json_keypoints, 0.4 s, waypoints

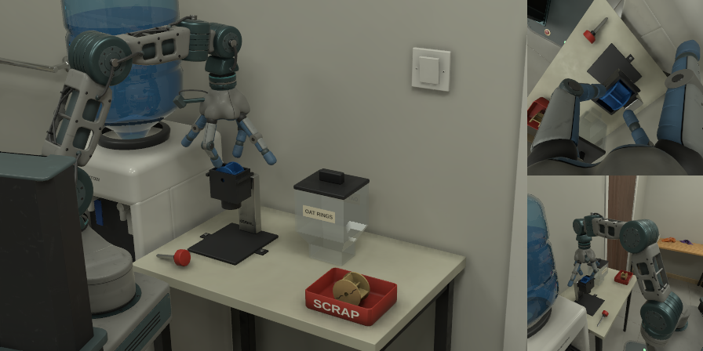R 521 -77 1001, 1 0 -100, 96 -27 1, 49, tips 0 -34 157, 119 0 142, 0 34 157, -120 0 142. Camera -1155 -788 1659, 87 33 -36, 34 -94 -4
{"arm": {"points": [519.8, -77.0, 1121.3, 487.8, -68.1, 1000.9, 554.3, -86.9, 1001.7], "thumb": [0.0, -34.0, 157.1], "index": [119.3, 0.0, 142.4], "middle": [0.0, 34.0, 157.3], "ring": [-119.9, 0.0, 141.9]}}

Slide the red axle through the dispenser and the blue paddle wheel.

{"arm": {"points": [448.5, -61.2, 1127.4, 416.8, -47.9, 1007.4, 483.4, -66.8, 1007.6], "thumb": [0.0, -34.6, 157.1], "index": [124.3, 0.0, 138.4], "middle": [0.0, 34.1, 157.2], "ring": [-123.3, 0.0, 138.5]}}
